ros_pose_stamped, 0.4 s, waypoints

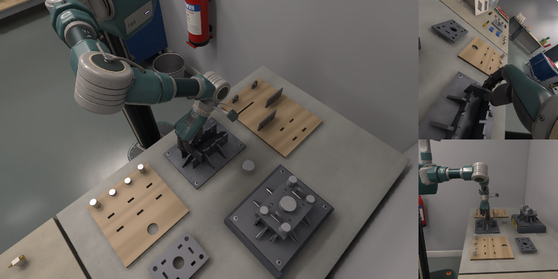R 450 -206 947, 1 -11 -99, -29 -95 10, 0, tips 12 38 124, 24 52 125, 7 54 125, -10 43 56, -22 42 50. Base. Camera 730 -512 1641, -30 44 -84, 85 53 -2
pose: {position: {x: 0.4496, y: -0.2062, z: 0.9466}, orientation: {x: 0.988, y: -0.147, z: 0.010, w: 0.052}}
gripper: {position: 0.0000}
thumb: {thumb_x: 0.0125, thumb_y: 0.0384, thumb_z: 0.1237}
index: {index_x: 0.0240, index_y: 0.0520, index_z: 0.1249}
middle: {middle_x: 0.0065, middle_y: 0.0545, middle_z: 0.1255}
ring: {ring_x: -0.0098, ring_y: 0.0432, ring_z: 0.0557}
little: {little_x: -0.0219, little_y: 0.0419, little_z: 0.0505}
base: {forward: 0.0000, left: 0.0000, turn_left: 0.000}

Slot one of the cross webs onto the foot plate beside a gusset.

pose: {position: {x: 0.4497, y: -0.2062, z: 0.9428}, orientation: {x: 0.986, y: -0.158, z: 0.011, w: 0.051}}
thumb: {thumb_x: 0.0153, thumb_y: 0.0644, thumb_z: 0.1116}
index: {index_x: 0.0203, index_y: 0.0386, index_z: 0.1185}
middle: {middle_x: 0.0049, middle_y: 0.0413, middle_z: 0.1185}
ring: {ring_x: -0.0099, ring_y: 0.0426, ring_z: 0.0560}
little: {little_x: -0.0211, little_y: 0.0410, little_z: 0.0512}
base: {forward: -0.0001, left: 0.0000, turn_left: 0.000}
